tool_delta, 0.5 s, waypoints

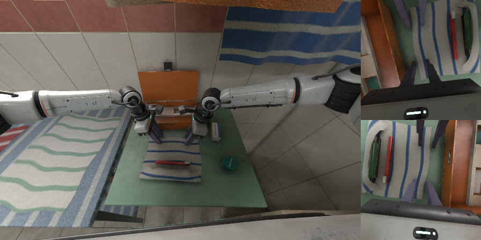R 35 503 314, -26 96 1, 5 1 100, 33. L -102 502 323, 26 96 -1, -5 1 -100, 33. Base. Head -4 49. Camera 518, 0 75 66, 100 0 0

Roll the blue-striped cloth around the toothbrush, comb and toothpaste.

R499498503500499500467 L498503504499500500469 B500500500
